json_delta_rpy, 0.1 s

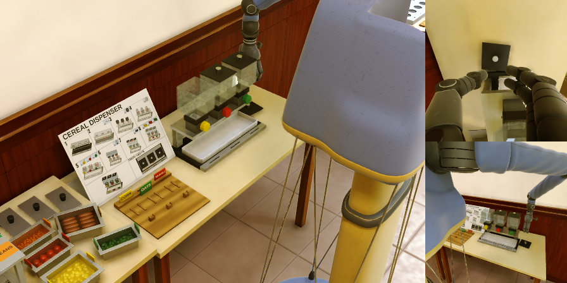R 738 -485 183, -2 1 -100, -99 14 2, 36, tips 0 -29 177, 15 29 178, -15 29 178. Base. Camera -559 1402 1522, 50 -62 -60, -78 -63 1

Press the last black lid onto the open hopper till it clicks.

{"arm": {"position": {"x": -0.6, "y": -0.6, "z": -22.6}, "rotation": {"roll": -0.1, "pitch": 0.0, "yaw": -0.4}}}
